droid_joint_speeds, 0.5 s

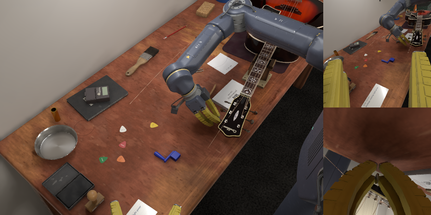R joints 81 34 -101 107 -101 113 15, 386 -162 44, -65 -5 -76, 26 -95 -16, 3. L joints 1 56 20 122 -76 76 -70, 442 325 274, 34 -92 -18, -94 -33 -5, 110. Camera 300 581 972, 24 -60 -76, -93 -38 0

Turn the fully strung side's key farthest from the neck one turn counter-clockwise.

[-0.14, 0.02, 0.03, -0.29, 0.40, 0.09, -1.60, 1.00, 0.00, 0.00, 0.00, 0.00, 0.00, 0.00, 0.00, 0.00]
